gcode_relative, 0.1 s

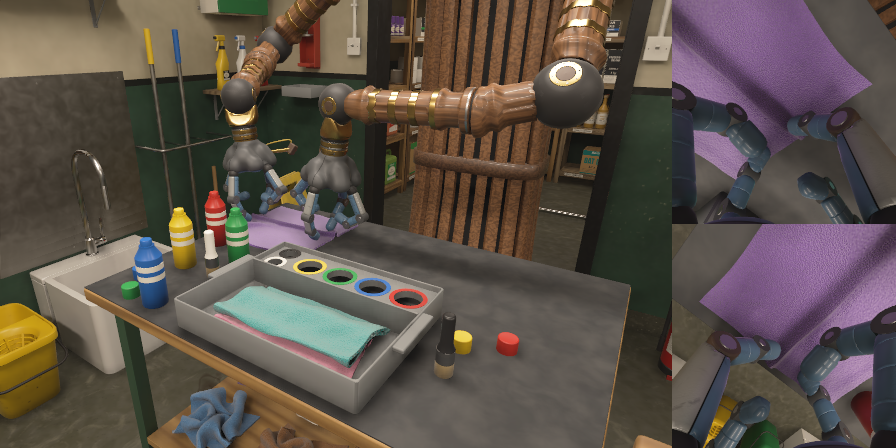R 433 -382 27, 0 13 -99, 100 0 0, 36, tips 0 -19 176, 34 0 132, 0 37 179, -34 0 132. L 432 -172 28, 0 -13 -99, -100 1 0, 37, tips 0 19 177, 35 0 132, 0 -37 179, -34 0 132. Base. Camera 1231 398 428, -77 -52 -37, -56 83 0

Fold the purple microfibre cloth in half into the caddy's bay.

T1 G91 G1 X-0.3 Y0.0 Z-2.1 A0.0 B0.0 C0.0 S36.4
T2 G91 G1 X-1.0 Y-0.5 Z-2.9 A-0.3 B0.4 C0.0 S36.3
